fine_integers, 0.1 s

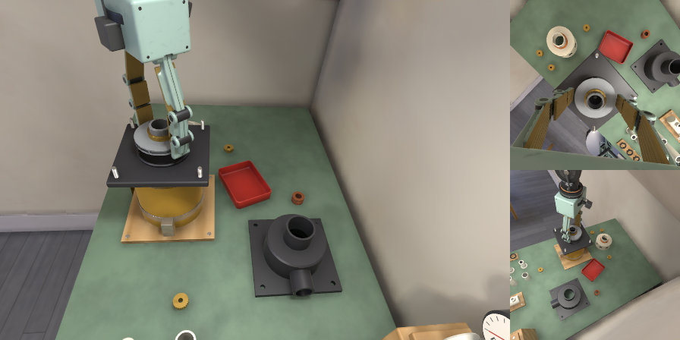R 706 -482 233, 0 0 -100, -78 -63 0, 109. Camera 250 -584 581, 70 -14 -70, -10 -99 9
70605,-48179,23336,-28342,13462,-51,10891

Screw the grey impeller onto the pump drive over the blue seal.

70603,-48187,23347,-30403,8077,-29,10895
